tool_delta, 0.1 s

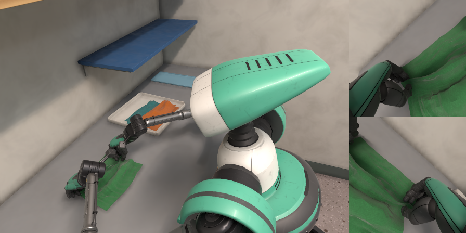R -272 745 790, -2 100 0, -94 -2 34, 12, tips 15 38 123, 21 63 125, 4 67 125, -12 60 122, -28 62 109. L -366 745 605, 0 100 1, 89 1 -46, 7, tips 18 -51 116, 20 -66 124, 4 -78 124, -13 -89 122, -27 -88 110. Base. Camera 760, -3 56 83, 100 5 0

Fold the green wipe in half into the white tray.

R500499505501500500501t500498501i500500500m500498500r500500500 L500502501500500500544t498538508i501486501m500500502r500510500l500504500 B500500500
